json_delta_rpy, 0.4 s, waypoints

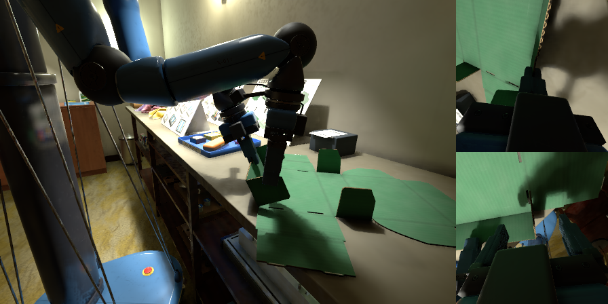R 530 -182 98, -10 2 -99, -16 -99 0, 86. L 508 -31 59, 41 -7 -91, -90 15 -41, 2. Base. Camera 457 -604 272, -3 95 -32, 100 3 0

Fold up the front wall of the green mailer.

{"right": {"position": {"x": -32.5, "y": -2.7, "z": 20.7}, "rotation": {"roll": -2.0, "pitch": -10.3, "yaw": 0.2}}, "left": {"position": {"x": 16.3, "y": -2.4, "z": 3.6}, "rotation": {"roll": 2.7, "pitch": 15.5, "yaw": 0.2}, "grip": 0.00}, "base": {"forward": 0.0, "left": -0.1, "turn_left": 0.0}}
